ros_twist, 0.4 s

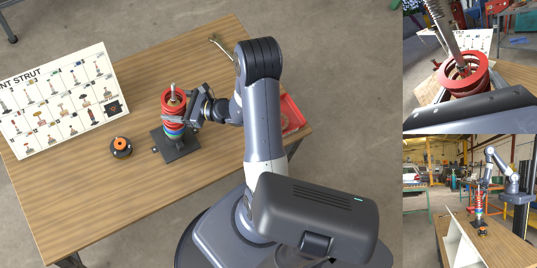R 497 -21 276, 78 50 -37, 55 -84 1, 76. Base. Camera -39 360 1584, 28 -28 -92, -64 -77 4

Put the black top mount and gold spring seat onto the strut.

twist: {linear: {x: 0.002, y: 0.000, z: -0.001}, angular: {x: 0.01, y: 0.01, z: 0.00}}
gripper: {position: 0.094}
cmd_vel: {linear: {x: 0.000, y: 0.000}, angular: {z: 0.000}}
